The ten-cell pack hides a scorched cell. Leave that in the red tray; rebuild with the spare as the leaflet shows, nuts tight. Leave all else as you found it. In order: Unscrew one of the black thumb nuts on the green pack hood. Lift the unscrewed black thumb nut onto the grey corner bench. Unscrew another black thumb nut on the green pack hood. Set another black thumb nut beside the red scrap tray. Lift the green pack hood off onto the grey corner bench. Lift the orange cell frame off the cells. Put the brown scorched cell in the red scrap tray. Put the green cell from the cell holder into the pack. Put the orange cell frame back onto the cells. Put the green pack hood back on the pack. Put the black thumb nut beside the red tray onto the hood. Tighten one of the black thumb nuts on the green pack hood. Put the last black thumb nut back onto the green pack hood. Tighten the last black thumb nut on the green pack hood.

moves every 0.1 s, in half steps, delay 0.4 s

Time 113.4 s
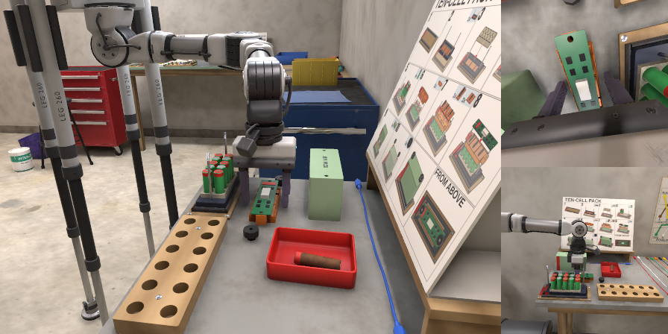C522 R505584402500600500401500515065e495518492

R500500500500500500480
hold
hold
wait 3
R500492500
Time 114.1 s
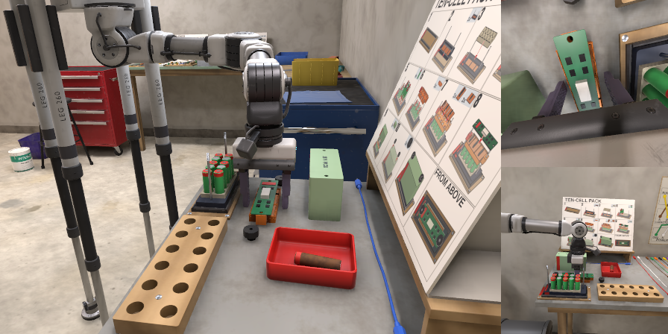C522 R505585402500600500401500515065e495518492

R500480500e500496503
R500456500e501486498
R498430503
R492412504
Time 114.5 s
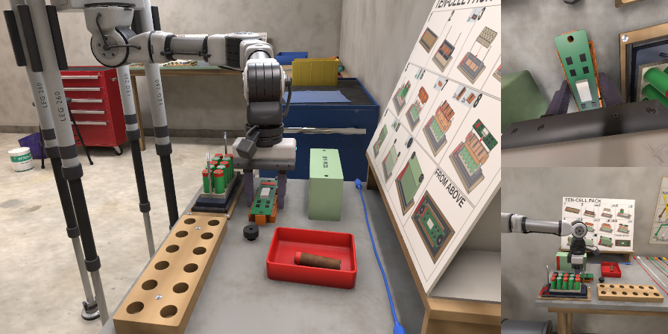C522 R505585402500600500401500515048e495518492

R484406508
R475410513
R464416520
R452428529
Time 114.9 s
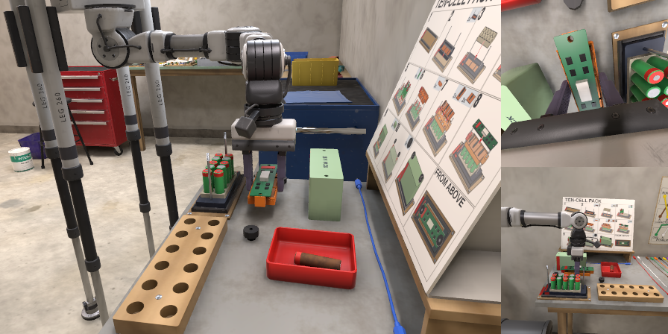C522 R505573402500600500401500515048e495515493

R436444537
R431468540
R432494539
R447514530502502501500
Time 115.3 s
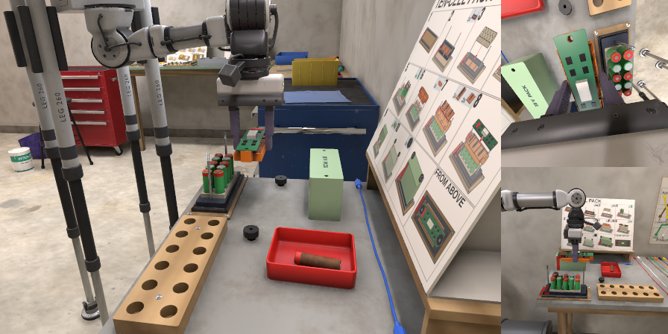C522 R498554406500600500401500515048e495504496

R472526516
R491528505
R497520500
R500510500
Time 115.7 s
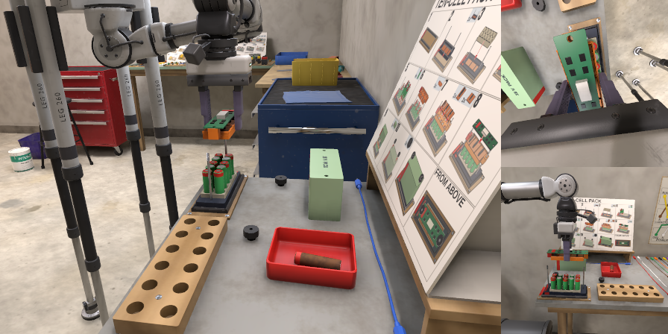C522 R484549414501600500401501515048e495500503

hold
hold
hold
R500504500
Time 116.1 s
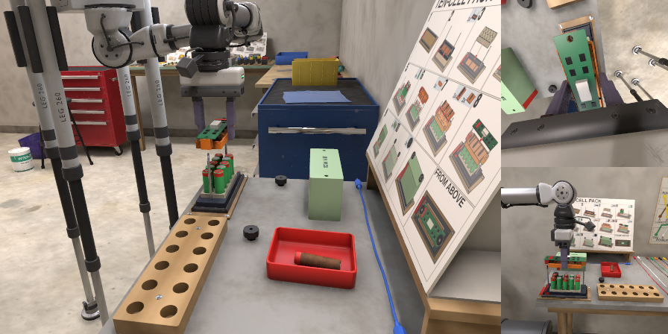C522 R482554416500600500401500516048e495502505

R500508500
R500512500e503516500
R500512500e502512501
R500512500e502510501
R499514502e502512501
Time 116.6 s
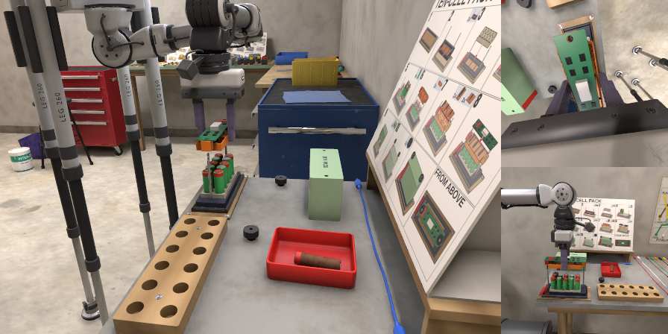C522 R482555416500600500401500515048e495503505

R500522500e502512501
R502530501e500510503
R500530500e500510503
R500526500e500512503
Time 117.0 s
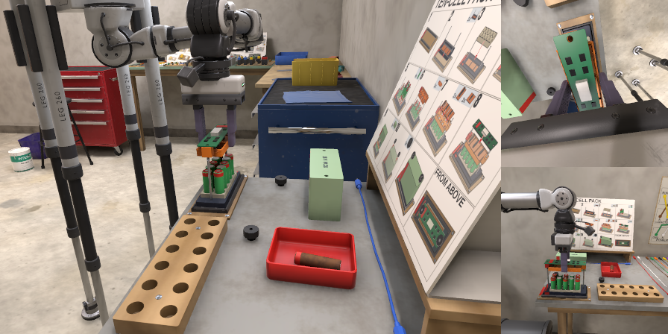C522 R482558416500600500401500515048e496505505

R500520500e502514501
R500516500e500510503
R500512500
R500510500
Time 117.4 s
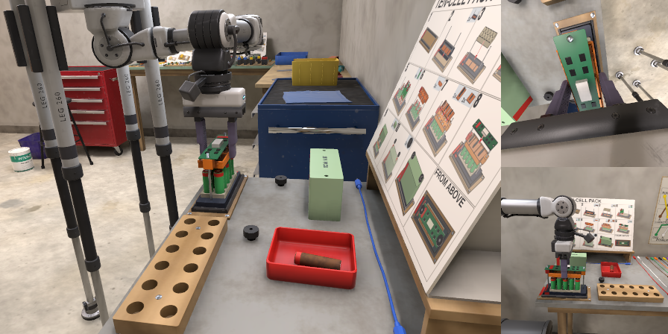C522 R482564416500600500401500515048e496508505

R500502500
hold
hold
hold
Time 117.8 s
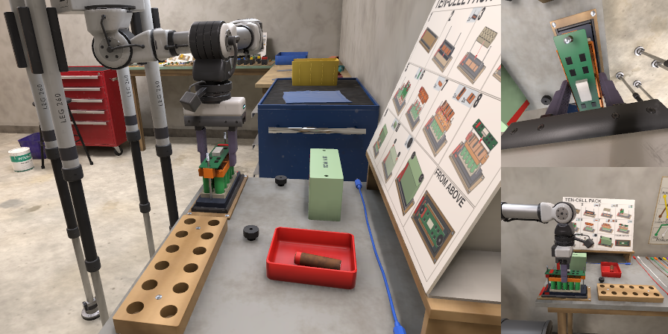C522 R482568416500600500401500516048e496510505

R500502500500500500528
hold
hold
hold
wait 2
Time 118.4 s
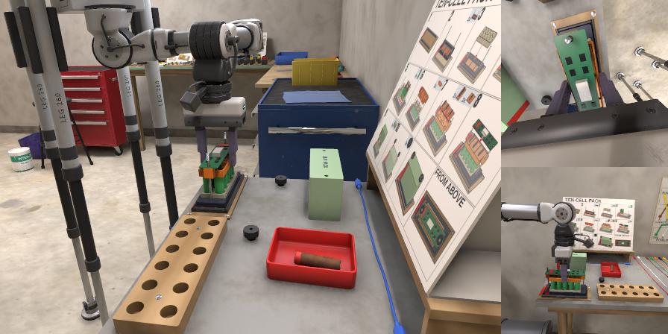C522 R482568416500600500401500515048e496510506

R500492500
R500478500
R500462500
R500450500
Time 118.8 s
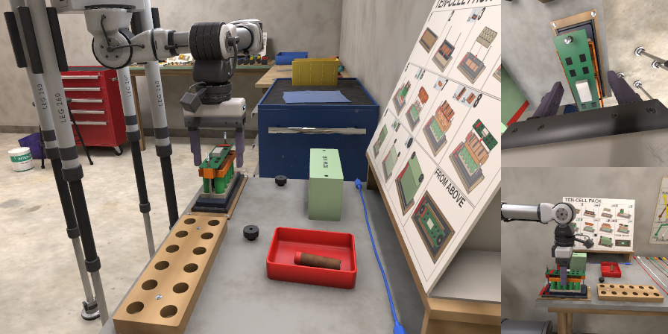C522 R482568416500600500401500515076e496510506

R514450498
R541458493
R569472490
R589484486
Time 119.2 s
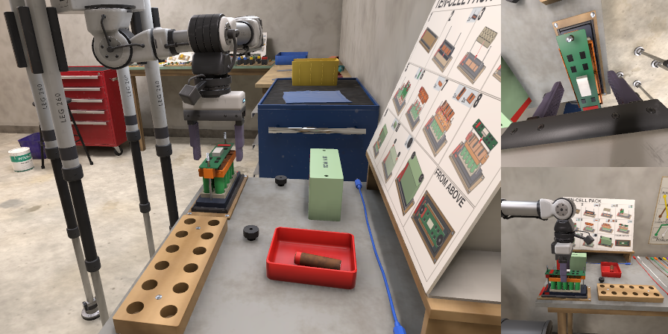C522 R482564416500600500401500515076e496508506

R598492485
R601496484
R603500484
R603504484
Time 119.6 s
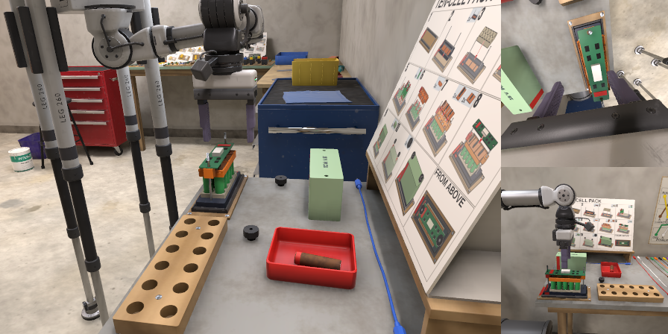C522 R490555415500600500401500515076e495504505

R597508486
R587510486
R569514490
R546516493
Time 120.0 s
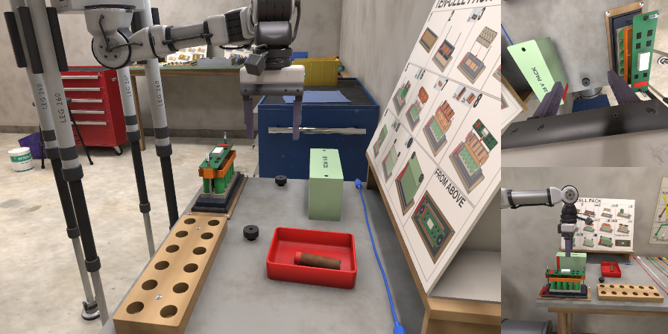C522 R512553411500600500401500515076e495504500

R526514495
R510512497
R503508500
hold
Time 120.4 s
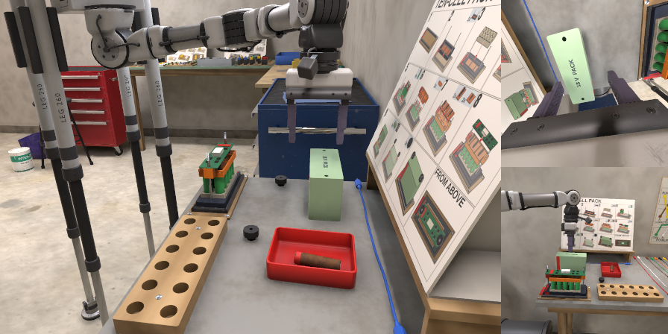C522 R531555408499600500401499515076e494505490

hold
hold
R500514500
R500528500
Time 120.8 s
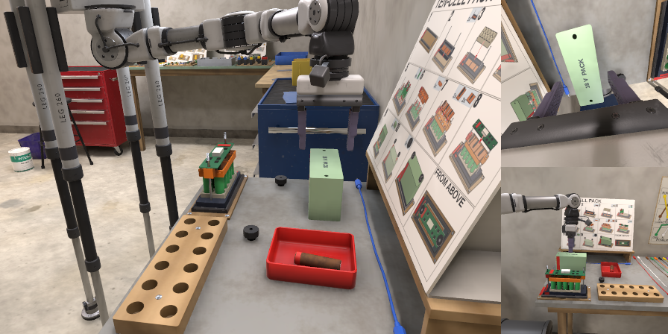C522 R534558407500600500401500515076e494506488

R500542500
R500548500
R499542502
R499528502
R500516500
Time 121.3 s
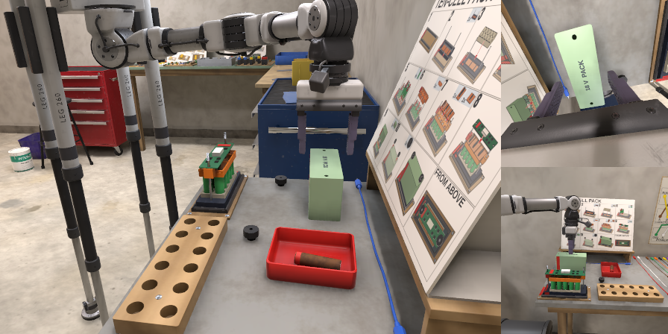C522 R534561407500600500401500515076e494508489

R500510500
R500506500
hold
hold
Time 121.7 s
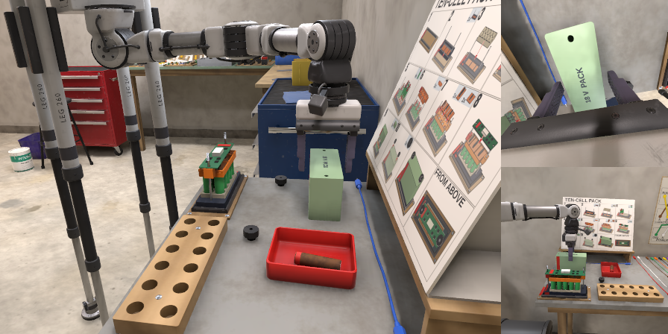C522 R534569407500600500401500515076e494512489

hold
R500500500500500500477
hold
hold
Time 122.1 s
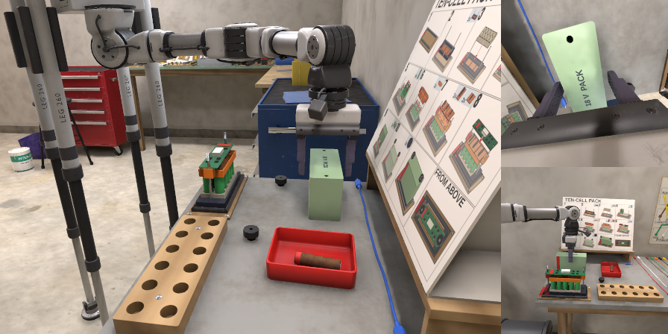C522 R534571407500600500401500515076e494512489

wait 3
R500490500
R500476500
R497450500
R492420501
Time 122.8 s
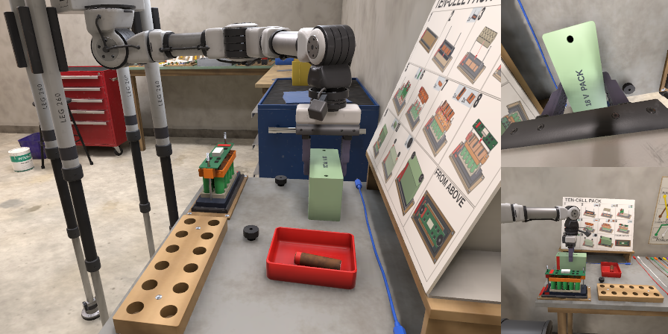C522 R534571407500600500401500515057e494512489

R478402503
R461402505
R444412507
R429424511
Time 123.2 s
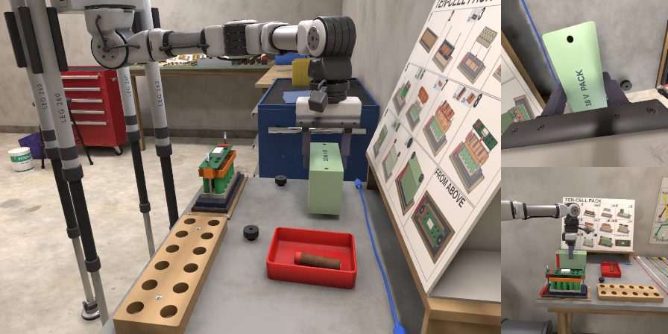C522 R534566407500600500401500515057e494510489

R415440512e501478528
R405456515e501484531
R398470515
R395480515
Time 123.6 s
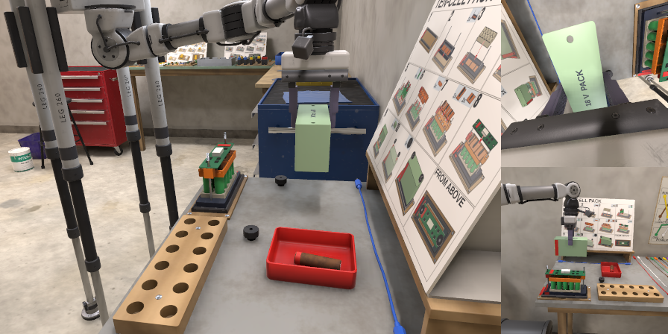C522 R526545409501600500401501515057e494499493

R395494515
R398506515
R417522512
R450538506
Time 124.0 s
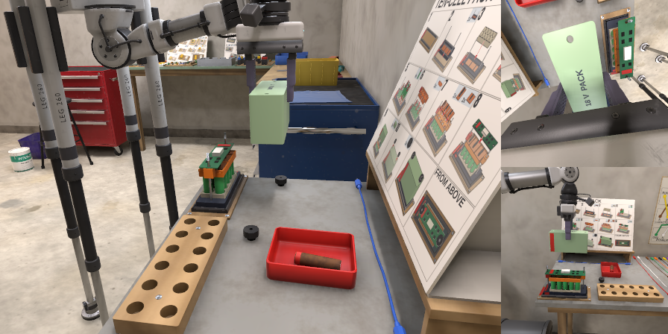C522 R506535412501600500401501515057e493494500

R478544503
R494540501
R498528499
R500518500
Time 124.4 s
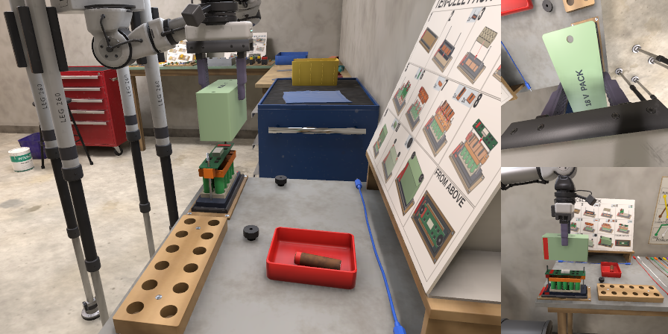C522 R485536415501600500401501515057e493493504

R500508500
hold
hold
R499506502
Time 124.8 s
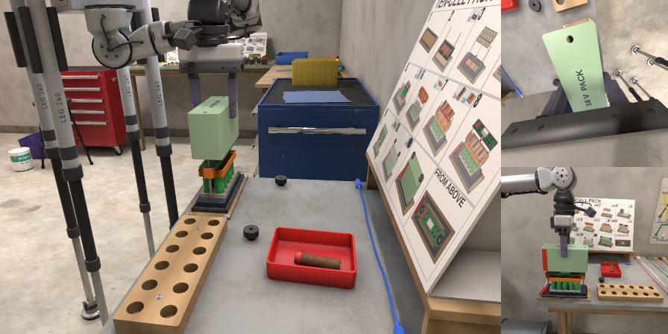C522 R482544415500600500401500515057e494497505

R499512502
R500518500
R500522500
R502532501
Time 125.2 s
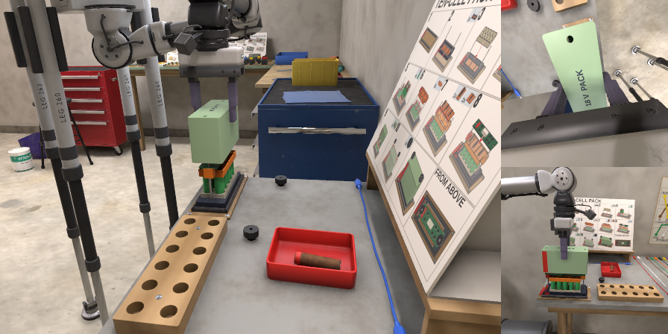C522 R482545416500600500401500515057e494498505

R502540501
R500544500
R500544500
R500538500
